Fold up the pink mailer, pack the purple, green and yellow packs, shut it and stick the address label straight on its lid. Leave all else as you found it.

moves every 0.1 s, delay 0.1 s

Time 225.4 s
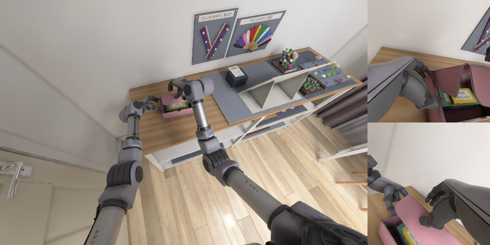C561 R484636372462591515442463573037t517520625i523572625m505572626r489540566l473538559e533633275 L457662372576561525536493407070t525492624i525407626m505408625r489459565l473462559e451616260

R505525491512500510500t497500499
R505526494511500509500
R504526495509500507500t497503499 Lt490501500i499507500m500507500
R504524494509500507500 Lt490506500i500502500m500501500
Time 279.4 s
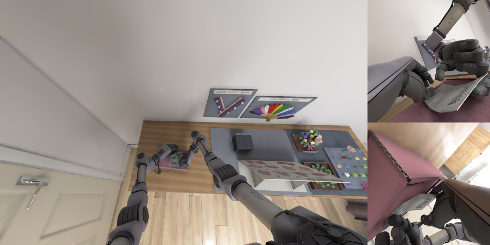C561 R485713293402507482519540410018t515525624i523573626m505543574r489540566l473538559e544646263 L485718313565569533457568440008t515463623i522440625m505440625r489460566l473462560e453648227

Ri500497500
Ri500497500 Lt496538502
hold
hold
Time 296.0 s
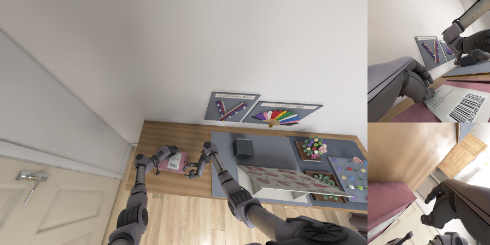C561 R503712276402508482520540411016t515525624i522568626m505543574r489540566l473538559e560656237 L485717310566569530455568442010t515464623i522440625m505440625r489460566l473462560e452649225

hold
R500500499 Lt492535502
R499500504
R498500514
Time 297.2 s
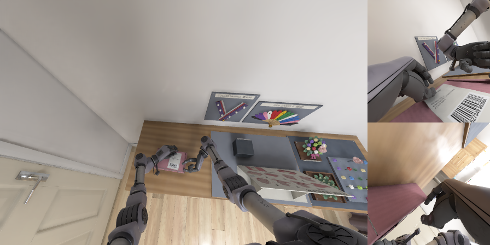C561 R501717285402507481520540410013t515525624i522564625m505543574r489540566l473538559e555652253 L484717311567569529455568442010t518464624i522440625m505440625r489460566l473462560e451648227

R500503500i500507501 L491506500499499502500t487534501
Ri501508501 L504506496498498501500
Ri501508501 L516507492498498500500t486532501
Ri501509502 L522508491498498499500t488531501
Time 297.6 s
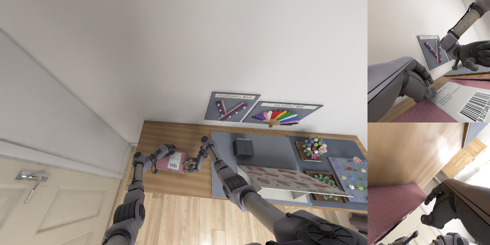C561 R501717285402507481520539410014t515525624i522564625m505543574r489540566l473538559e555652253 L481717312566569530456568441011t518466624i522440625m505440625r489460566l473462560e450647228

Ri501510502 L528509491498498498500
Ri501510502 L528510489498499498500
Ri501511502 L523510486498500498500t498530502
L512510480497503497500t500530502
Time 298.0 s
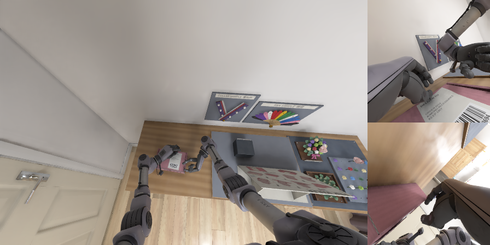C561 R501717285402507481520539410014t515525624i522565625m505543574r489540566l473538559e556652253 L490717311566568531459567439011t506466623i522440625m505440625r489460566l473462560e457650222

Ri501511501 L505510476497505497500t505530503
Ri501511501 L500510474497506498500t508530503
L494509480497504499500t505530503
Ri501512502 L486508489t505530503
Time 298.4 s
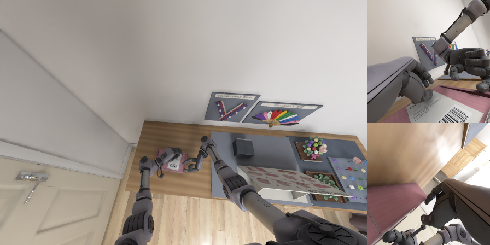C561 R501717286402507481520539410015t515525624i522567625m505543574r489540566l473538559e555652253 L492717305569567526457568440011t511465623i522440625m505440625r489460566l473462560e458652219

L480507496498500500500t502529503
Ri501513502 L477507499499499501500t499528503
L476506500
L476506501500499501500t494526503
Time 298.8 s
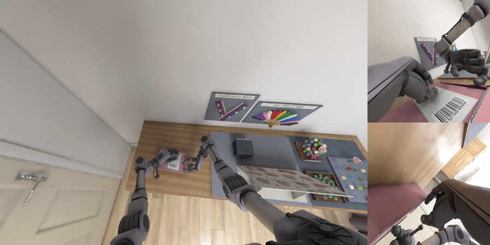C561 R501717286402507481520539410015t515525624i522567625m505543574r489540566l473538559e555652253 L486717304570566525458568440013t522468624i522440625m505440625r489460566l473462560e453651220

Ri501513501 L479506496t492526502
Ri501514501 L487506485499501501500t489525502
L492507476498504501500t487524502
L494507473498505500500t488524502
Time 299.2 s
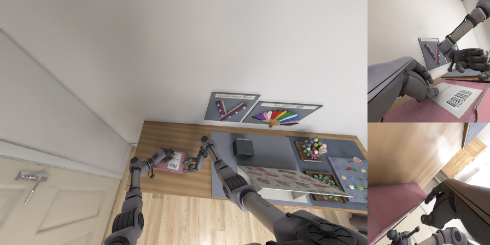C561 R501716286402507481520539410015t515525624i522567625m505543574r489540566l473538559e555652253 L478717304571566525458568439013t523468624i522440625m505440625r489460566l473462560e448650220

Ri501514502 L500507477498504500500t487524501
L510507483498503500500
L519507488
Ri501514502 L524508489498502499500t497525502
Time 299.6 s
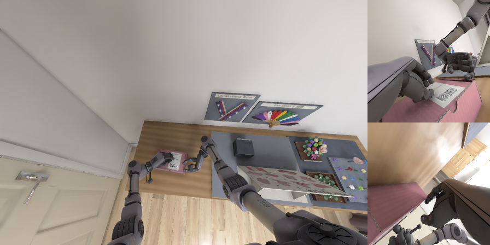C561 R501716286402507481520539410015t515525624i522568625m505543574r489540566l473538559e555652253 L478717297572566521455567441011t510465623i522440625m505440625r489460566l473462560e449653215

L526508490498503499500t499524503
L525508491499503499500t501524503
Ri501515501 L521505488499502499500t502524503
L510500484t502524503
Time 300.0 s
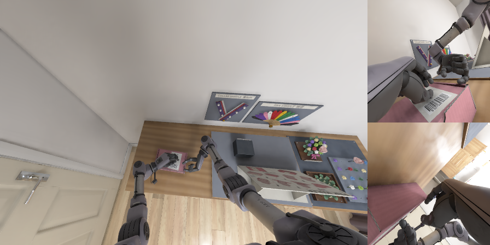C561 R501716286402507481520539410015t515525624i522568626m505543574r489540566l473538559e555652253 L487717295573566519454568442011t510466623i522440625m505440625r489460566l473462560e455653213

L502499481t502523503
L497501480t502519503
L496505482t501515502
Ri501516501 L496511487t501512501
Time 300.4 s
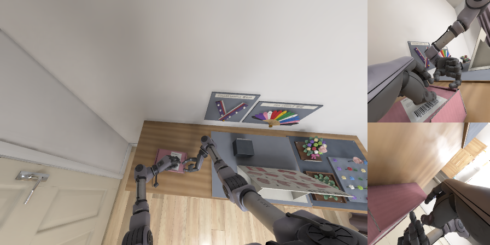C561 R501716286402507481520539410015t515525624i522568626m505543574r489540566l473538559e555652253 L489716290573566518454567442020t514474626i522440625m505440625r489460566l473462560e458656206

L493512493t500511501
L487510496t499513502
L480507498t497515502
L477504500t494516502
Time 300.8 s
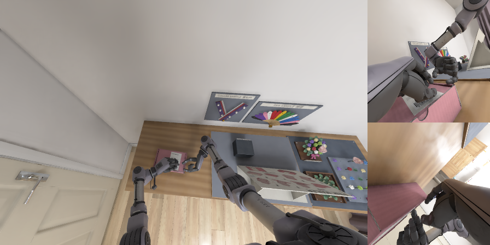C561 R501716286402507481520539410015t515525624i522568625m505543574r489540566l473538559e555652253 L486718288574565518454568442011t520466625i522440625m505440625r489460566l473462560e455655206

L477504502t492517502
L478504502t491517502
L482501501t490517502
Ri501517502 L490496500t489517501
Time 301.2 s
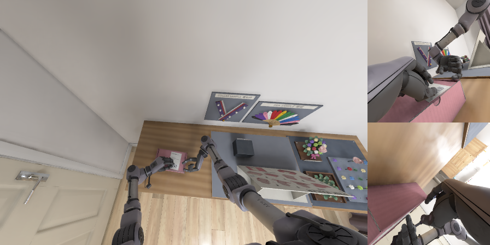C561 R501716286402507481520540410015t515525624i522568625m505543574r489540566l473538559e555652253 L478718289574565517454568442011t520465625i522440625m505440625r489460566l473462560e448654210

L498492499t490516501
L500489499
R501502496 L498487500499501500500t496507500
R502496496 L492486503500502500500t501497500
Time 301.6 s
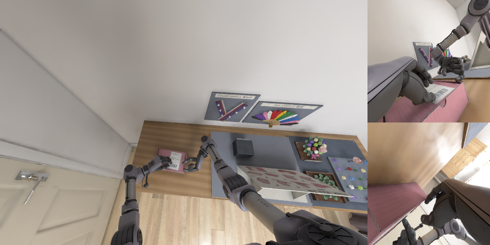C561 R501716286402507481520539410015t515525624i522568626m505543574r489540566l473538559e555652253 L475714290573566517454567442024t510478626i522440625m505440625r489460566l473462560e448655207

R502490496 L488486506500502500500t505488499
R502487497i501508500 L487485507500502500500t506487499
R502488500i499493499 L491488507500502500500
Ri499486499 L496495503
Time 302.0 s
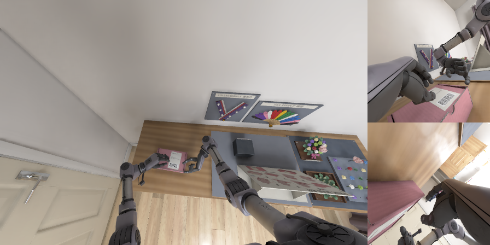C561 R501713285402508481520540410023t515525624i524584627m505543574r489540566l473538559e558654248 L471709291574566515452567443019t512473625i522440625m505440625r489460566l473462560e446654208

Ri499487499
R500500499i499492499
R500500500
R503500500t500497500i500501500 L497498501t500502500i500497500m500497500
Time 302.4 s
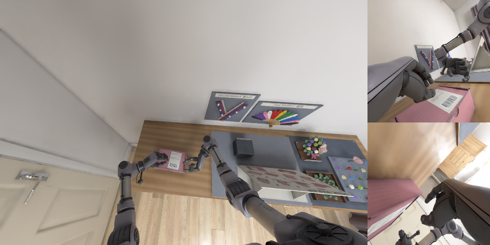C561 R502711285402507481520540411017t515525624i523570626m505543574r489540566l473538559e559654247 L470707292574566514452567443012t515467625i522440625m505440625r489460566l473462560e445654208

R509499499i500502500 L493494501
R513498498t500496500i500503500 L489491502t500503500i500496500m500496500
R514497497t500496500i500503500 L488490501t500504500i500497500m500496500
R514497498t500498500 L488490502
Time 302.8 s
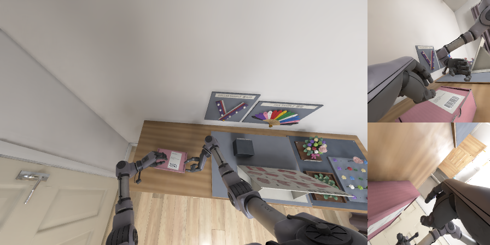C561 R504711285402508481520540411019t515522624i523571626m505543574r489540566l473538559e561654246 L468705293574566514452567443016t515469625i522437625m505437625r489460566l473462560e443654208

R515497498t500496500i500504500 L489491502t501505500i500496501m500496501
R514497498t500498500i500502500 L488491502t501503500m500498501
R514498498t500495500i500505500 L486490501t500505500i500495500m500495500
R513498497t500499500i500501500 L485491501t500502500i500498500m500498500
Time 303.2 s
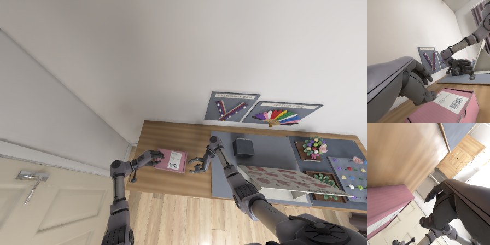C561 R511709284402508481520540411025t514519624i523574626m505543574r489540566l473538559e567655244 L462701294574566514452567443025t515473625i522433626m505433625r489460566l473462560e440653207

R514497497t500496500i500504500 L484491501499500500500t500504500i500496500m500496500
R511497499t501495500i501505500 L484492501499500501500t500501500i500499500m500499500
L483492500t500504500i500496500m500496500
R501500500 L482493499t500502500i500499500m500499500
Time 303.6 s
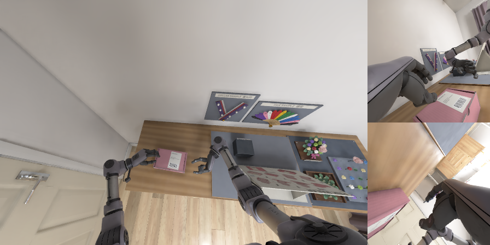C561 R517708283402508481520540411032t515514624i523579626m505543574r489540566l473538559e572655242 L455696294573566514451566443033t515477625i523429626m505429625r489460566l473462560e435652207

Rt500499500 L481493499499500500500t500505500i500495500m500496500
L481493500499500501500t500502500i500499500m500499500
L481492500499500501500t500504500i500496500m500496500
L485494500t500507500i501494500m500493500
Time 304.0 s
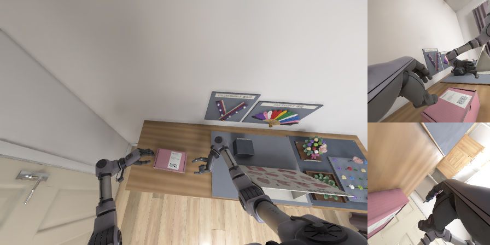C561 R517708283402507481520540411036t515511624i524582626m505543574r489540566l473538559e572655242 L447693294573567513451565442041t515481625i523425626m505426625r489460566l473462560e430651207

L493498500t500507500i501493500m500492500
Lm500495500
L501500500
Lt500501500
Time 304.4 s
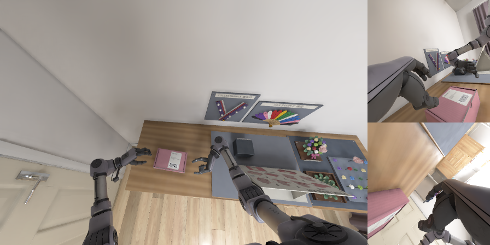C561 R517708283402507481520540411036t515511624i524582626m505543574r489540566l473538559e572655242 L443691294573568513450564442054t515488625i524419626m505418625r489460566l473462560e427650207

hold
hold
R500500501
hold
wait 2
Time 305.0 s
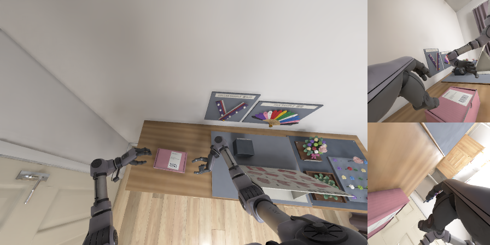C561 R517708283402507481520540411036t515511624i524582626m505543574r489540566l473538559e572655243 L443691294573568513450564442055t515489625i524418626m505418625r489460566l473462560e427650207

hold
hold
hold
hold
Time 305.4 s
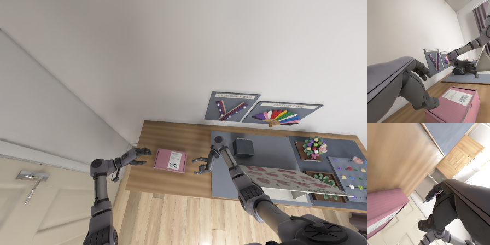C561 R517708283402507481520540411036t515511624i524582626m505543574r489540566l473538559e572655243 L443691294573568513450564442055t515489625i524418626m505418625r489460566l473462560e427650207

hold
hold
hold
hold
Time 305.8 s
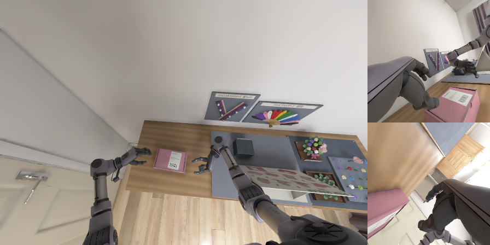C561 R517708283402507481520540411036t515511624i524582626m505543574r489540566l473538559e572655243 L443691294573568513450564442055t515489625i524418626m505418625r489460566l473462560e427650207

done
